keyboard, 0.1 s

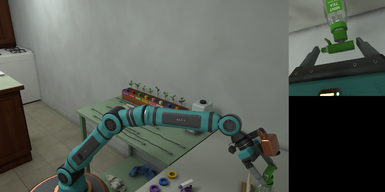R 472 584 682, 54 64 -54, 71 0 71, 106. Base. Camera 816, 0 37 93, 100 -1 0

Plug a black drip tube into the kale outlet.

> a8 r9 w8
